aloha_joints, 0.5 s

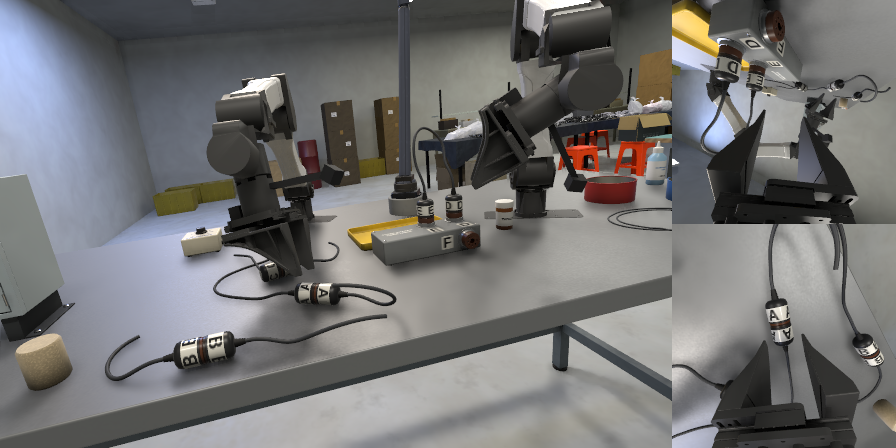R joints 20 47 57 62 82 106, 539 -52 60, 18 22 -96, 98 8 20, 45. L joints -4 4 108 70 30 -91, 351 192 140, 5 -87 -50, 100 5 0, 47. Camera 977 197 250, -89 -38 -26, -36 92 -12
[-0.063, 0.061, 1.877, 1.221, 0.519, -1.591, 0.62, 0.354, 0.818, 0.989, 1.085, 1.428, 1.845, 0.60]

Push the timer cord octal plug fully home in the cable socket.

[-0.063, 0.061, 1.877, 1.221, 0.519, -1.591, 0.62, 0.357, 0.869, 1.035, 0.994, 1.428, 1.848, 0.60]
